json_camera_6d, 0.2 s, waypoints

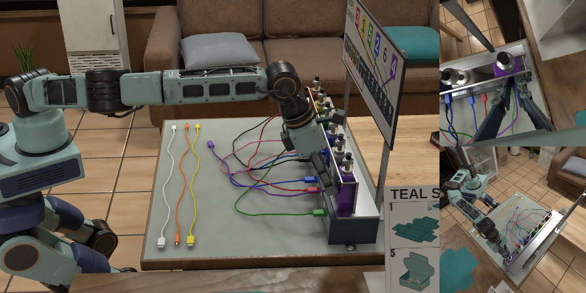R 245 85 1203, 43 77 47, 1 52 -85, 12. Base. Camera 1623, -3 -85 -52
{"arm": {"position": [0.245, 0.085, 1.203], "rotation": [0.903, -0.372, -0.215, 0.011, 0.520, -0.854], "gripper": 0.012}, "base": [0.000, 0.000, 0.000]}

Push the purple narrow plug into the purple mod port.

{"arm": {"position": [0.248, 0.085, 1.203], "rotation": [0.893, -0.389, -0.226, 0.010, 0.518, -0.855], "gripper": 0.006}, "base": [0.000, 0.000, 0.000]}
